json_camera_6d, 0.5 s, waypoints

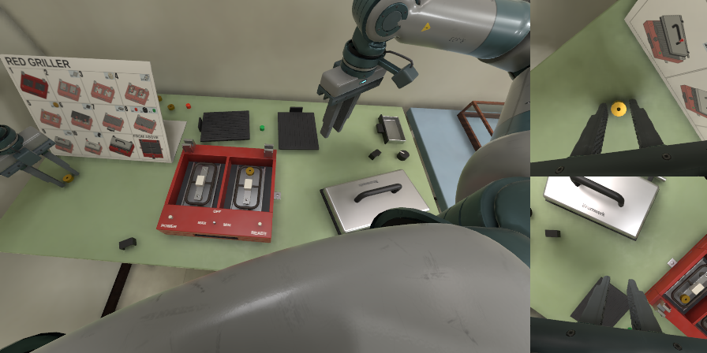R 172 -123 527, 0 49 87, -87 43 -24, 30. L -633 3 651, 0 48 88, 52 -75 41, 38. Base. Camera 589, 0 -49 -87
{"right": {"position": [0.172, -0.123, 0.527], "rotation": [0.490, 0.762, -0.423, -0.871, 0.426, -0.243], "gripper": 0.030}, "left": {"position": [-0.633, 0.003, 0.651], "rotation": [-0.853, -0.459, 0.249, 0.522, -0.745, 0.415], "gripper": 0.038}, "base": [0.000, 0.000, 0.000]}

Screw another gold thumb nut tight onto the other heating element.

{"right": {"position": [0.172, -0.123, 0.527], "rotation": [0.490, 0.762, -0.424, -0.871, 0.426, -0.242], "gripper": 0.030}, "left": {"position": [-0.634, 0.003, 0.651], "rotation": [-0.853, -0.458, 0.250, 0.522, -0.745, 0.415], "gripper": 0.014}, "base": [0.000, 0.000, 0.000]}
